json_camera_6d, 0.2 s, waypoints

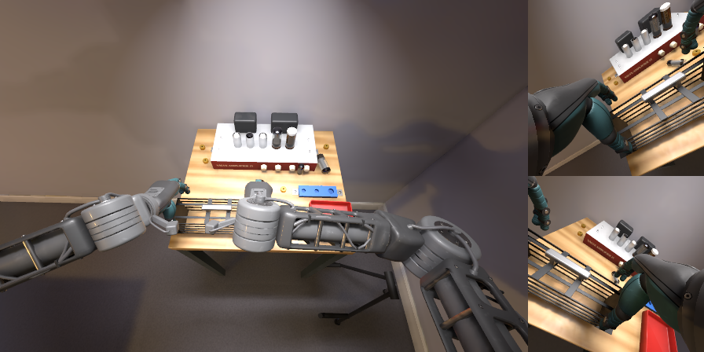R -25 88 567, 0 52 86, 3 -86 52, 89, tips 15 -5 124, 24 98 126, 7 99 125, -10 41 66. L -227 86 568, 0 51 86, -2 86 -51, 88, tips 15 5 124, 24 -99 125, 7 -99 125, -10 -41 66. Head 1 59. Camera 649, 0 -51 -86
{"right": {"position": [-0.025, 0.088, 0.567], "rotation": [-1.000, -0.026, 0.013, 0.029, -0.856, 0.517], "gripper": 0.089, "thumb": [0.015, -0.005, 0.124], "index": [0.024, 0.098, 0.126], "middle": [0.007, 0.099, 0.125], "ring": [-0.010, 0.041, 0.066]}, "left": {"position": [-0.227, 0.086, 0.568], "rotation": [1.000, 0.019, -0.012, -0.023, 0.859, -0.511], "gripper": 0.088, "thumb": [0.015, 0.005, 0.124], "index": [0.024, -0.099, 0.125], "middle": [0.007, -0.099, 0.125], "ring": [-0.010, -0.041, 0.066]}, "head": [0.016, 1.031]}

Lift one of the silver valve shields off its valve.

{"right": {"position": [-0.025, 0.086, 0.564], "rotation": [-1.000, -0.027, 0.014, 0.030, -0.855, 0.517], "gripper": 0.089, "thumb": [0.015, -0.006, 0.124], "index": [0.023, 0.098, 0.126], "middle": [0.007, 0.098, 0.125], "ring": [-0.010, 0.041, 0.066]}, "left": {"position": [-0.227, 0.084, 0.565], "rotation": [1.000, 0.019, -0.012, -0.023, 0.859, -0.511], "gripper": 0.088, "thumb": [0.015, 0.005, 0.124], "index": [0.024, -0.099, 0.125], "middle": [0.007, -0.099, 0.125], "ring": [-0.010, -0.041, 0.066]}, "head": [0.014, 1.029]}
